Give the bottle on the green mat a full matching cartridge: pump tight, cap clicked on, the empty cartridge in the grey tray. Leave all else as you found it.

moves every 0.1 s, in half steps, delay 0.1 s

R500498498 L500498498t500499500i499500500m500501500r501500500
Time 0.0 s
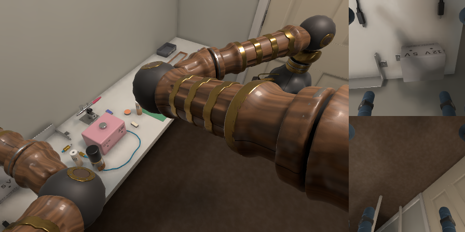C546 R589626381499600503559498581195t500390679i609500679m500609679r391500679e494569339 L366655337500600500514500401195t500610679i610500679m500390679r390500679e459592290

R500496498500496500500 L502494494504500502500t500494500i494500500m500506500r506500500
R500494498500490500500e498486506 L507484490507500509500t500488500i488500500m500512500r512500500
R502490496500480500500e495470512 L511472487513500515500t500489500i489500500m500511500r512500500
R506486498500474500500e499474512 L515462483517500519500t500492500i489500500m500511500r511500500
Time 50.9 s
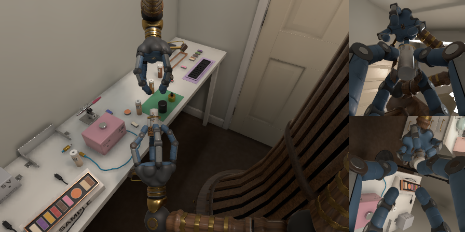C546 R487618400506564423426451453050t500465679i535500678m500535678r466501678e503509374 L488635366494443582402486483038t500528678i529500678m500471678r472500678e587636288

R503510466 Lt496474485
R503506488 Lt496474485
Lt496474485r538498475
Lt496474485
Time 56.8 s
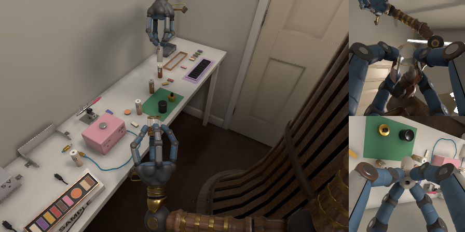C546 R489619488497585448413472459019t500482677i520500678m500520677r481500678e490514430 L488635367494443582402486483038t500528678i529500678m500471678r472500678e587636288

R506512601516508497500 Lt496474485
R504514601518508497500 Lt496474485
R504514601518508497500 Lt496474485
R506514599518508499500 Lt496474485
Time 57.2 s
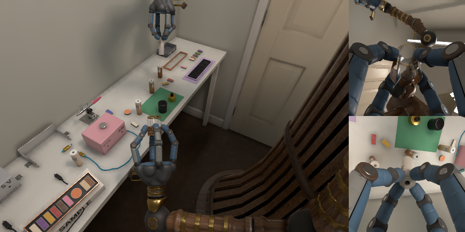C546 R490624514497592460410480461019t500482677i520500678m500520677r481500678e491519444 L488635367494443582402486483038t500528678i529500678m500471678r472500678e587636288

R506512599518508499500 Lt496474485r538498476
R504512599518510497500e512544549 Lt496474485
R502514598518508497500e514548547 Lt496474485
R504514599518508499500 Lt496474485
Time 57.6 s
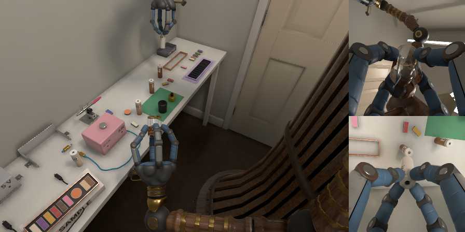C546 R491627537497596472407487465019t500482677i520500678m500520677r481500678e494526456 L488635367494443582402486483038t500528678i529500678m500471678r472500678e587636288

R504512601518508499500 Lt496474485
R504514599518508499500 Lt496474485
R504512599518508499500 Lt496474485
R504516599518508497500 Lt496474485
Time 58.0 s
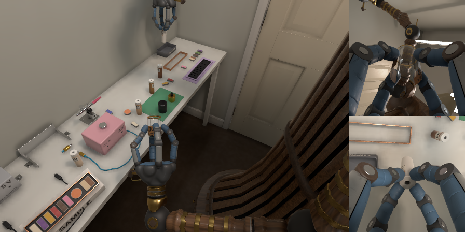C546 R492631561498599484405493469019t500482677i520500678m500520677r481500678e499533470 L488635367494443582402486483038t500528678i529500678m500471678r472500678e587636288

R505522597518508497500 Lt496474485
R503536587516508499500 Lt496474485
R503552568514506501500 Lt496474485
R502568546510504501500 Lt496474485
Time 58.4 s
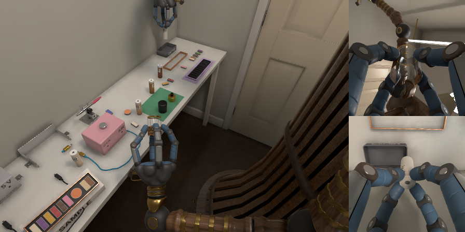C546 R493638582500600495403499474019t500482677i520500678m500520677r481500678e508540484 L488635367494443582402486483038t500528678i529500678m500471678r472500678e587636288

R500576526508502501500 Lt496474485
R499570510506502502500 Lt496474485
R498556498t501525483m501464473r538502471 Lt496474485i461500473
R500534494 Lt496474485
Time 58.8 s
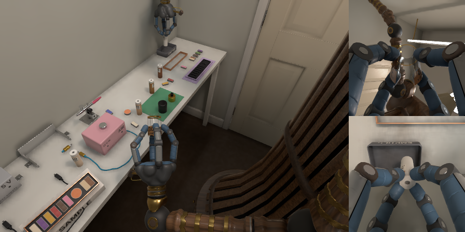C546 R493654588500600499403500476019t500482677i520500678m500520677r481500678e515550492 L488635367494443582402486483038t500528678i529500678m500471678r472500678e587636288

Rt501523485i465501475m501466476r536502474 Lt496474485
R500498496t501520488i468501479m501469480r532502478 Lt496474485
Rt501517490i473501483m501474484r528502482 Lt496474485
Rt501517490 Lt496474485
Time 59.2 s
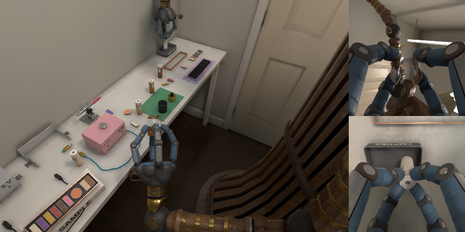C546 R492657588500600499403500476019t500482677i520500678m500520677r481500678e516553492 L488635367494443582402486483038t500528678i529500678m499471678r472500678e587636288

Rt501517490 Lt496474485
Lt496474485
R502496494 Lt496474485
Lt496474485
Lt496474485
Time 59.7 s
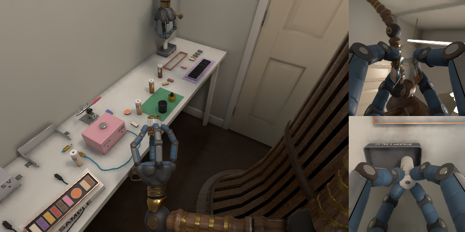C546 R492657587500600499403500476019t500481677i520500678m500520677r481500678e516553492 L488635367494443582402486483038t500528678i529500678m499471678r472500678e587636288

R502496496 Lt496474485
Lt496474485
R502498496 Lt496474484
R502514498 Lt496474484
R502536500498500500500 Lt496474485i461501474
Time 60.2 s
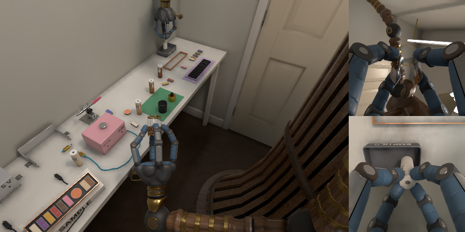C546 R492658587500600499403500476019t500481677i520500678m500520677r481500678e516553491 L488635367494443582402486483038t500528677i529500678m499471678r472500678e587636288

R504544500t501517489i473502482m500473483r528501482 Lt496474485r537498477
R504542500500500500500 Lt496474485
R502530498 Lt496474485r538498476
R502516498 Lt496474485
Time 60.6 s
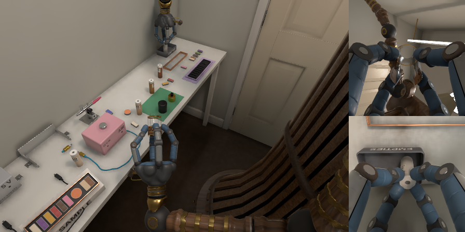C546 R493668588501600498403500476019t500481677i520500678m500520677r481500678e521559496 L488635367494443582402486483038t500528677i529500678m499471678r472500678e587636288

R500506496t501517490i473502483 Lt496474485
Rt501520488i469502480m500470480r532501479 Lt496474485
R502504496t501522485i465502476m500466476r535501475 Lt496474485
Rt501525483i462502472m500463472r538501471 Lt496474485
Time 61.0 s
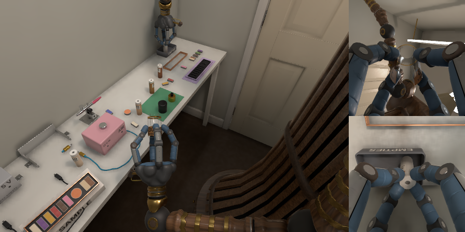C546 R493669588500600499403500476019t500482677i520500677m500520677r481500678e523560497 L488635367494443582402486483038t500528677i529500678m499471678r472500678e587636288

Rt501521487i467502478m500468478r533501477 Lt496474485
Rt500509495i485501492m500485492r515501492 Lt496474485
Rt500499500i500500501m500500501r500500501 Lt496474485
Rt500499500i501500500m500501500r499500500 Lt496474485
Rt500499500i501500500m500502500r498500500 Lt496474485
Rt500498499i502500499m500502499r498500499 Lt496474485
Rt500496500i504500500m500504500r496500500 Lt496474485
Rt500488501i510500500m500511500r488500500 Lt496474485
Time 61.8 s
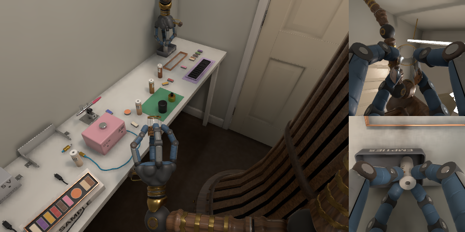C546 R492669588500600498403500476025t500478677i523500678m500524678r478500678e523560497 L488635367494443582402486483038t500528677i529500678m499471678r472500678e587636288

R502496496500500500500i510500500 Lt496474485
R502494496t500493501i507500501m500506501r492500501 Lt496474485
Rr497500501 Lt496474485
R502478498 Lt496474485
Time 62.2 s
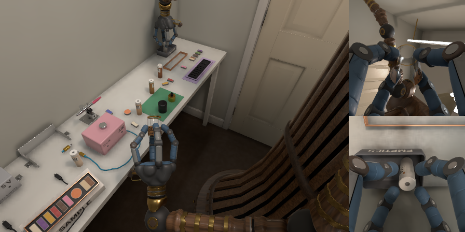C546 R492670588500600498403500476046t500467678i533500678m500533678r467500678e523560497 L488635367494443582402486483038t500528677i529500678m499471678r472500678e587636288

R502456496 Lt496474485
R499430488500498500500 Lt496474485
R498416476500496500500 Lt496474485
R494432447500492500500 Lt496474485
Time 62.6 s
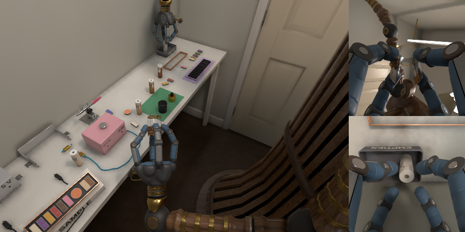C546 R492661587500600498403500475047t500467679i534500679m500533679r466500679e518555493 L488635367494443582402486483038t500528677i529500678m499471678r472500678e587636288

R490464415500486498500 Lt496474485
R486486399500484498500 Lt496474485
R486494395500484498500 Lt496474485
R486496397500482498500 Lt496474485
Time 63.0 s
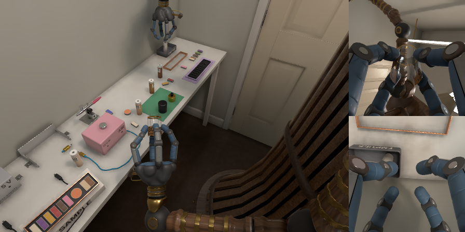C546 R490652571500600499406499467047t500467679i534500679m500533679r466500679e503547474 L488635367494443582402486483038t500528677i529500678m499471678r472500678e587636288

R486498395498482498500 Lt496474485
R486500395498484498500 Lt496474485
R486500397500484500500e477502402 Lt496474485
R486498395500482500500 Lt496474485
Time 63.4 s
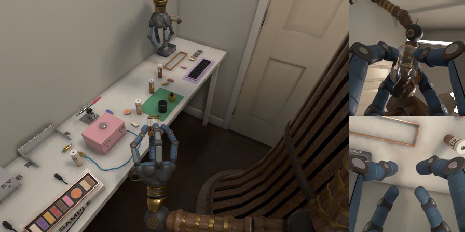C546 R486652548500600499411500455047t500467679i534500679m500533679r466500679e494545451 L488635367494443582402486483038t500528677i529500678m499471678r472500678e587636288

R486498395500482498500 Lt496474485
R486498397498482498500 Lt496474485
R486498397498484500500 Lt496474485
R486500397500484500500 Lt496474485
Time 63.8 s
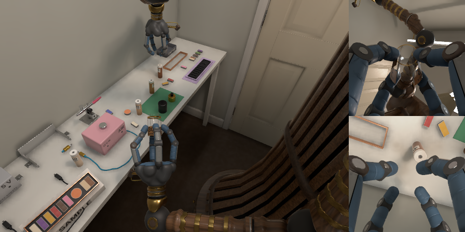C546 R483652525500600500418500443047t500467679i534500679m500533679r466500679e491544429 L488635367494443582402486483038t500528677i529500678m499471678r472500678e587636288

R486500397500482500500 Lt496474485
R486498399498482500500 Lt496474485
R486498399498484500500 Lt496474485
R487504403500484498500 Lt496474485
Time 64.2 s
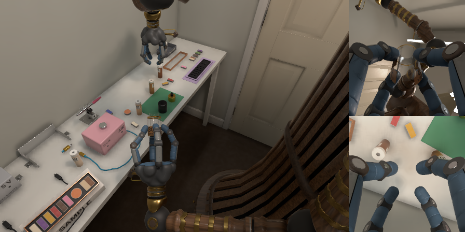C546 R479652502499600500426500432047t500467679i534500679m500533679r466500679e492541407 L488635367494443582402486483038t500528677i529500678m499471678r472500678e587636288

R489510411500486498500 Lt496474485
R493522439500490500500e515516455 Lt496474485
R498532474e509528485 Lt496474485m501542472
R500526494 Lt496474485
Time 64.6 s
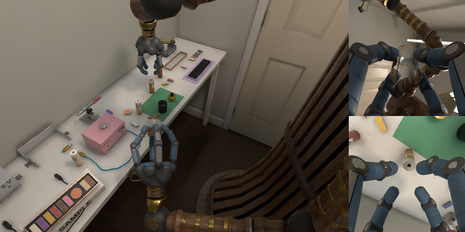C546 R476653485500600501433500426047t500467679i534500679m500533679r466500679e496541391 L488635366494443582402486483038t500528677i529500678m499471678r472500678e587636288

R502508500498500500500 Lt496474485
Lt496474485
Lt496474485
Lt496474485
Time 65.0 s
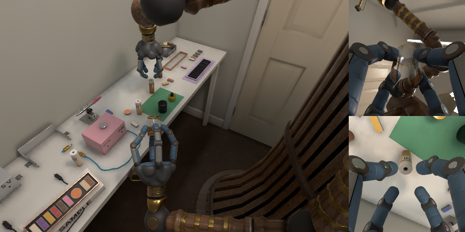C546 R476658483500600500434500425047t500467679i534500679m500533679r466500679e496543390 L488635367494443582402486483038t500528678i529500678m499471678r472500678e587636288

Lt496474485r537498477
R502500502 Lt496474485
R502502504 Lt496474485i461501473r538498476
Lt496474485
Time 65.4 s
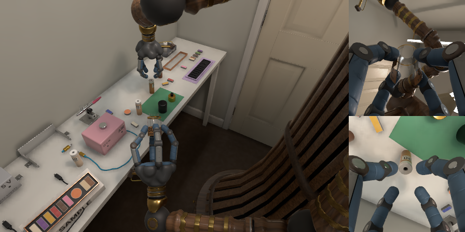C546 R476658483500600500434500425047t500467679i534500679m500533679r466500679e496543391 L488635366494443582402486483038t500528678i529500678m499471678r472500678e587636288

Lt496474485
R502498500 Lt496474485r537498477
Lt496474485
R502504500 Lt496474485
R502516500 Lt496474485r538498476
R502530502 Lt496474485
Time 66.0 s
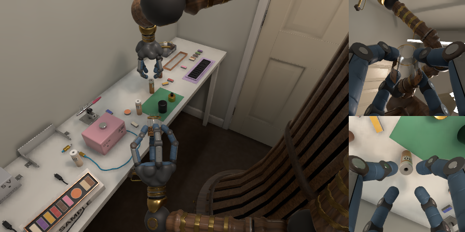C546 R476659483500600500434500425047t500467679i534500679m500533679r466500679e496544391 L488635366494443582402486483038t500528678i529500678m499471678r472500678e587636288

R502538502 Lt496474485
R502538502 Lt496474485r537498477
R502532502 Lt496474485
R502522500 Lt496474485
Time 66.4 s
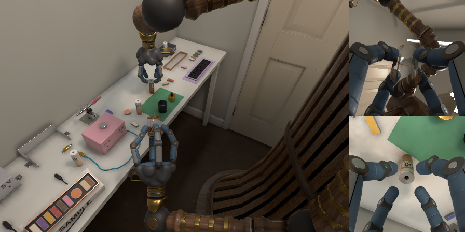C546 R476667483500600500434500425047t500467679i534500679m500533679r466500679e497548393 L488635367494443582402486483038t500528678i529500678m499471678r472500678e587636288

Lt496474485r538497476
R502500500 Lt496474485
Lt496474485
Lt496474485r537498477
Rt500504500i495500500m500496500r505500500 Lt496474485
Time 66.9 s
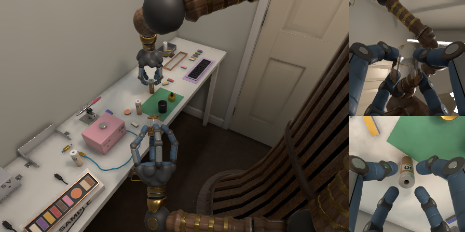C546 R476669483500600500434500425047t500467679i534500679m500533679r466500679e497550394 L488635366494443582402486483038t500528677i529500678m499471678r472500678e587636288

R502500502t500505500 Lt496474485
R502500502500500502500t500505500i494500500m500495500r506500500 Lt496474485r538498476
Rt500505500i494500500m500495500r506500500 Lt496474485
Rt500505500i494500500m500495500r506500500 Lt496474485
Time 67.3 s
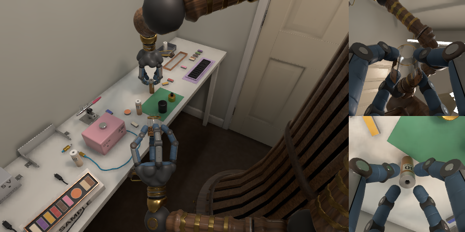C546 R476670484500600500434500425037t500472679i528500679m500529679r472500679e497550394 L488635366494443582402486483038t500528677i529500678m499471678r472500678e587636288

Rt500505500i494500499m500495500r506500499 Lt496474485r537497477
Rt500505500i494500499m500495500r506500499 Lt496474485
Rt500505500i494500500m500495500r505500500 Lt496474485
Rt500505500i499500500m500495500r500501500 Lt496474485i461502473r538498476
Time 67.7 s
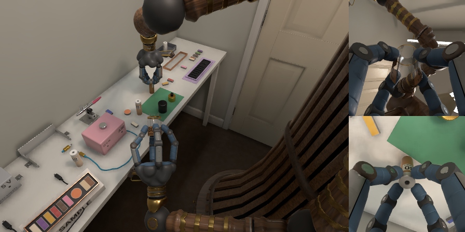C546 R476670484499600500434500425025t500478679i522500679m500523679r478500679e497550394 L488635366494443582402486483038t500528677i529500678m499471678r472500678e587636288

Rt500503498i495500497m500495497r505500497 Lt496474485
Rt500513491i479500487m500479487r521500487 Lt496474485
Rt500523484i465500476m500466476r535500476 Lt496474485
Rt500528481i460500470m500461471r539500471 Lt496474485
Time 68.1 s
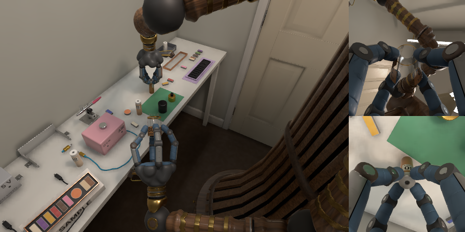C546 R476670484499600500434500425020t500480678i520500678m500521678r480500678e497550394 L488635366494443582402486483038t500528678i529500678m499471678r472500678e587636288

Rt500526483i461500471 Lt496474485
R502492500 Lt496474485
R502476500 Lt496474485
R502456500m500462472 Lt496474485
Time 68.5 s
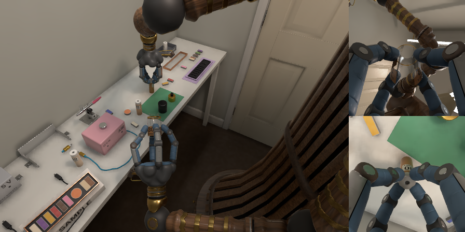C546 R476669484499600500434500425019t500481677i519500678m500520678r481500677e497550394 L488635367494443582402486483038t500528678i529500678m499471678r472500678e587636288

R502432500 Lt496474485
R502414498 Lt496474485
R502404494498500498500 Lt496474485
R505404484492500497500 Lt496474485
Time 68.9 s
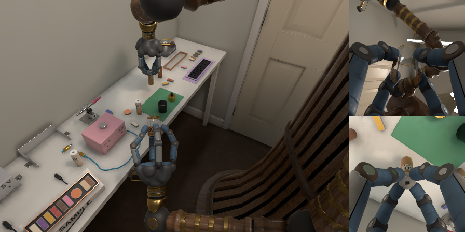C546 R475655484499600500434500425019t500481677i519500678m500520678r481500677e496541391 L488635367494443582402486483038t500528678i529500678m499471678r472500678e587636288

R507410466486500497500 Lt496474485
R510420447478502496500e499438492 Lt496474485
R513436429472502496500 Lt496474485
R514450417466502495500 Lt496474485
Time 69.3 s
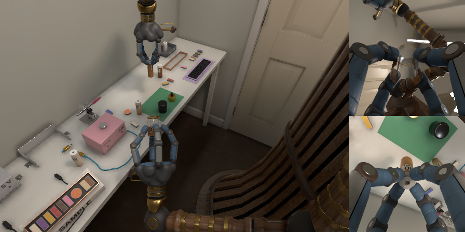C546 R477634474501599488433492426019t500481677i519500678m500520678r481500677e496526388 L488635367494443582402486483038t500528678i529500678m500471678r472500678e587636288

R513458413464502495500 Lt496474485
R515462411464504495500 Lt496474485
R515462409462504495500 Lt496474485
R515462409462502495500 Lt496474485
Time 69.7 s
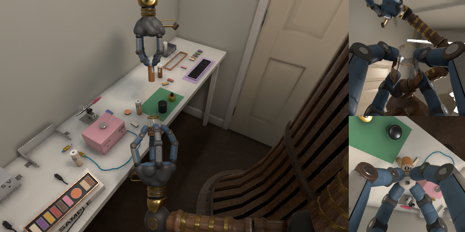C546 R479625456502594467431477431019t500481677i519500678m500520678r481500677e497514387 L488635366494443582402486483038t500528678i529500678m500471678r472500678e587637287

R515462411462502495500 Lt496474485
R515462409462502495500 Lt496474485
R515462411464502495500 Lt496474485
R515464411464502495500 Lt496474485
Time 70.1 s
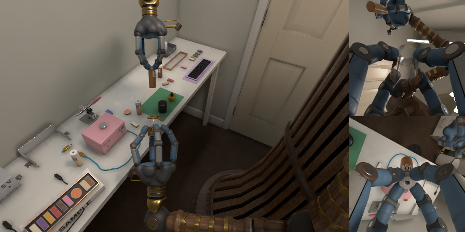C546 R483615432504580440429460442019t500481677i519500678m500520678r481500677e498504388 L488635366494443582402486483038t500528678i529500678m500471678r472500678e587637287

R515464409462502495500 Lt496474485
R513472409466502495500r538499472 Lt496474485
R511490413472502496500 Lt496474485r537498477
R510506423480502498500e504508478 Lt496474485
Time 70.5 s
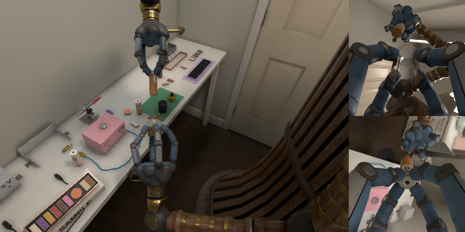C546 R485608411505563422427450454019t500481677i519500678m500520678r481500677e499498388 L488635366494443582402486483038t500528678i529500678m499471678r472500678e587637287

R508516442 Lt496474485i461501473r538498476
R507516464496500500500 Lt496474485
R505508486 Lt496474485
Lt496474485r537498477
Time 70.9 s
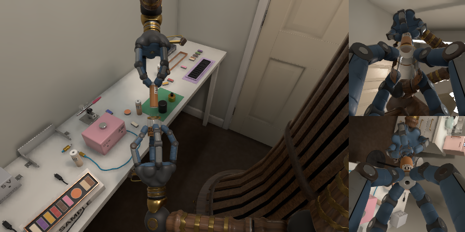C546 R486611400505558419426448458019t500481677i519500678m500520678r481500677e501500383 L488635366494443582402486483038t500528678i529500678m499471678r472500678e587636288

Lt496474485
Lt496474485
Lt496474485r538498476
R502500500 Lt496474485
R501506492498498500500 Lt496474485
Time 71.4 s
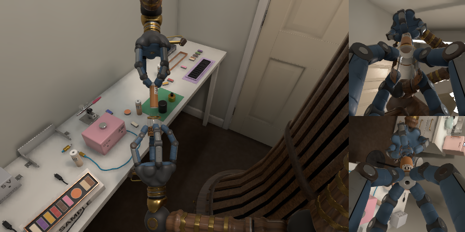C546 R486611400505558418426447458019t500481677i519500678m500520678r481500677e501500383 L488635366494443582402486483038t500528678i529500678m499471678r472500678e587636288

R502514480496498500500 Lt496474485r537498477
R502518476496500500500 Lt496474485
R504516478498500500500 Lt496474485
R506514478 Lt496474485r538498476
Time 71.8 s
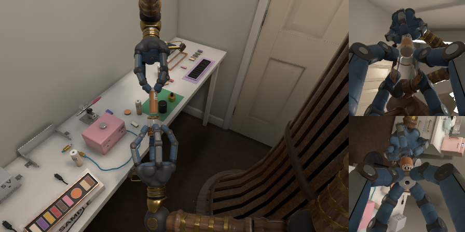C546 R486615396506556417426447459019t500481677i519500678m500520678r481500677e500502382 L488635366494443582402486483038t500528678i529500678m499471678r472500678e587636288

R506516476 Lt496474485r537498477
R507522466 Lt496474485i461501474r536498478
R505528456 Lt496474485
R508532450 Lt496474485r537498477
